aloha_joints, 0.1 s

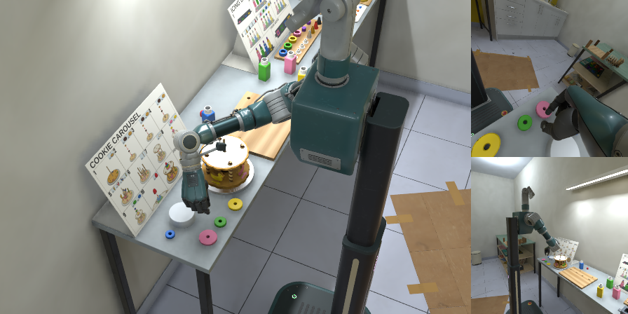R joints 34 15 -58 81 73 -83 -61, 378 76 89, -19 -9 -98, -39 92 -1, 6, tips 15 31 125, 16 60 126, 7 44 74, -10 40 66, -21 39 59. Torso joints 869. Base. Camera -202 1114 1530, 29 -63 -72, -92 -40 -2
[0.586, 0.254, -1.007, 1.417, 1.270, -1.441, -1.067, 0.06, 0.015, 0.031, 0.125, 0.016, 0.060, 0.126, 0.007, 0.044, 0.074, -0.010, 0.040, 0.066, -0.021, 0.039, 0.059, 0.869, 0.000, 0.000, 0.000]

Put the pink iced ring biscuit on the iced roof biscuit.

[0.590, 0.226, -1.020, 1.385, 1.263, -1.436, -1.083, 0.25, 0.015, 0.018, 0.125, 0.015, 0.076, 0.126, 0.006, 0.044, 0.074, -0.010, 0.040, 0.066, -0.021, 0.039, 0.059, 0.869, 0.000, 0.000, 0.000]
